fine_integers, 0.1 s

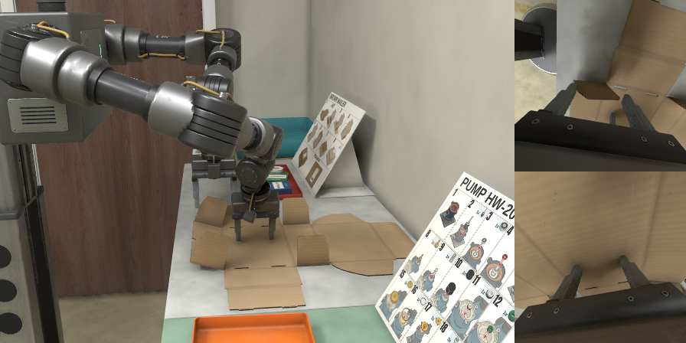R 497 -97 17, 1 34 -94, -100 1 0, 70. L 402 -6 74, -1 0 -100, 100 -1 -1, 83. Base. Camera 402 -1291 536, 8 96 -28, 100 -9 -2
49692,-9735,1738,-20198,20385,3544,6995,40243,-593,7408,-22272,-22079,110,8269,0,0,0

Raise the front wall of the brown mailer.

49514,-9749,842,-20270,20352,3539,7044,42480,-547,8306,-22288,-22162,-9,8153,9,0,-2
